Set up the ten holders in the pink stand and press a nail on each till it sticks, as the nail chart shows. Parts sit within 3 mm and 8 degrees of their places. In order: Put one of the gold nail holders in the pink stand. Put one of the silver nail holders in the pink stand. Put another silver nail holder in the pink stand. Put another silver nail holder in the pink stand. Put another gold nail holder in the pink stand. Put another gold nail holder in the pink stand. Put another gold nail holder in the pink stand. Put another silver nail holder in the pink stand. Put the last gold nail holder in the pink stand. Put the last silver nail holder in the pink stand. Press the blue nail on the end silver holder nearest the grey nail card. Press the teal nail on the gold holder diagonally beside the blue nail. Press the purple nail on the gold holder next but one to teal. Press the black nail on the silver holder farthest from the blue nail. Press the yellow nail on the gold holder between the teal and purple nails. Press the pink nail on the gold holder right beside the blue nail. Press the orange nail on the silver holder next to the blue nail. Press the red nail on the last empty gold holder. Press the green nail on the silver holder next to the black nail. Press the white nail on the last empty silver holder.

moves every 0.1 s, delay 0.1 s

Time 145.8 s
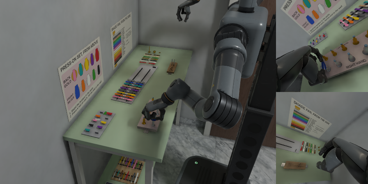C533 R571612643500600500424500565022t517528624i525566625m506566624r487540566e675555605 L515688476497600495599503490013t517474608i526434609m506456571r487460563e561610392

L500502499
L500500499
L499498499
L499496499
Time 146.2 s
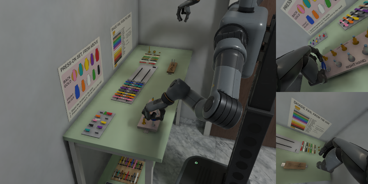C533 R571612643500600500424500565022t517528624i525566625m506566624r487540566e675555605 L515688476497600495599502490013t517474608i526434609m506456571r487460563e561610392

hold
hold
hold
hold
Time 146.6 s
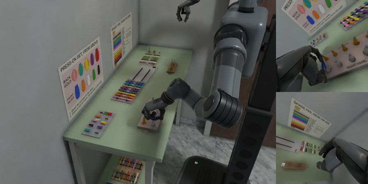C533 R571612643500600500424500565022t517528624i525566625m506566624r487540566e675555605 L515687476497600495600502490013t517475608i526435609m506456571r487460563e560609392

hold
L500502500
L500504500
hold
L500501500
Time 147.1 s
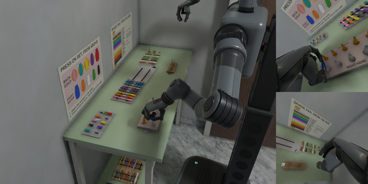C533 R571612643500600500424500565022t517528624i525566625m506566624r487540566e675555605 L515688476497600495600502490013t517475608i526435609m506456571r487460563e561610392

hold
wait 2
Lt499500500i500501500
Lt500501500i500499500
Lt500502500i500498500
